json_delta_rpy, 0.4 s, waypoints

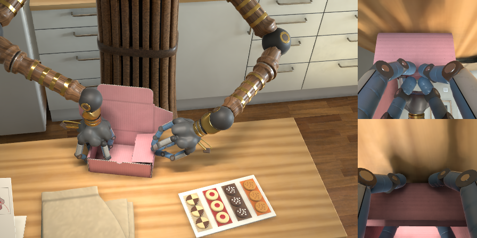R 582 -79 871, 0 1 -100, -69 73 1, 58, tips 0 -39 179, 39 0 179, -1 38 179, -38 0 179. L 590 150 943, -2 -77 -64, 72 44 -54, 13, tips 0 16 179, 18 1 180, -1 -16 179, -16 -1 179. Base. Camera 1837 226 2365, -70 0 -71, -5 100 5

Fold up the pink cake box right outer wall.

{"right": {"position": {"x": -1.7, "y": -0.6, "z": -10.7}, "rotation": {"roll": -1.2, "pitch": 0.2, "yaw": 0.1}, "grip": 0.38, "thumb": {"thumb_x": 0.0, "thumb_y": 0.1, "thumb_z": -0.1}, "index": {"index_x": 0.4, "index_y": 0.3, "index_z": -0.1}, "middle": {"middle_x": 5.0, "middle_y": 17.0, "middle_z": 5.0}, "ring": {"ring_x": -14.0, "ring_y": -2.3, "ring_z": 4.7}}, "left": {"position": {"x": 1.2, "y": -7.3, "z": -2.0}, "rotation": {"roll": 9.3, "pitch": 0.8, "yaw": -0.6}, "grip": 0.11, "thumb": {"thumb_x": 0.0, "thumb_y": 5.0, "thumb_z": -0.1}, "index": {"index_x": 2.1, "index_y": -2.6, "index_z": -2.1}, "middle": {"middle_x": 1.3, "middle_y": -4.8, "middle_z": -0.9}, "ring": {"ring_x": -7.6, "ring_y": 2.9, "ring_z": -0.2}}, "base": {"forward": 0.0, "left": -0.1, "turn_left": 0.0}}
